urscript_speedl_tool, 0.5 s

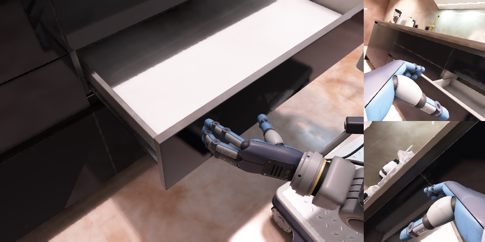R 502 255 909, -98 -1 -21, -21 9 97, 81, tips 13 -10 103, 18 89 104, 3 90 105, -11 90 102. L 80 377 311, -36 19 91, 93 21 32, 81, tips 13 10 103, 18 -89 104, 3 -89 105, -11 -90 102. Camera 1024, -2 77 64, 100 3 0

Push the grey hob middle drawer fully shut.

speedl(in_tool([0.000, 0.000, 0.000, 0.00, 0.00, 0.00]), a=5) # right
rq_move(0) # right
set_thumb([0.000, 0.000, 0.000]) # right
set_index([0.000, 0.000, 0.000]) # right
set_middle([0.000, 0.000, 0.000]) # right
set_ring([0.000, 0.000, 0.000]) # right
speedl(in_tool([-0.072, 0.095, 0.046, -0.01, -0.62, 0.30]), a=5) # left
rq_move(0) # left
set_thumb([0.000, 0.000, 0.000]) # left
set_index([0.000, 0.000, 0.000]) # left
set_middle([0.000, 0.000, 0.000]) # left
set_ring([0.000, 0.000, 0.000]) # left
